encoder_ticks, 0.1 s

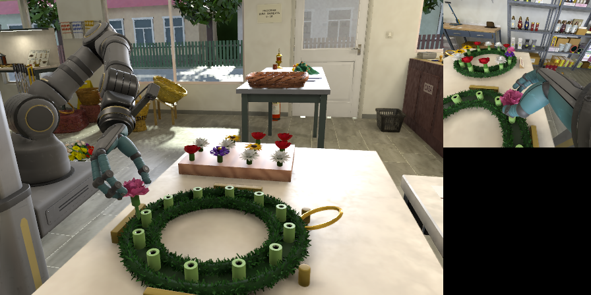R joints 32 52 -94 127 35 20 80, -196 -368 97, -26 -59 -76, -91 41 0, 41, tips 13 11 104, 18 64 105, 4 65 105. Torso joints 521. Base. Camera -664 -597 317, 94 16 -31, 16 -99 -3
2414,2635,975,3489,2441,2279,2958,41,13,11,104,18,64,105,4,65,105,521,0,0,2048

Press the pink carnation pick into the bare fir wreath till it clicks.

2443,2641,1039,3507,2464,2228,2968,27,14,24,102,18,58,104,4,58,104,521,0,0,2048
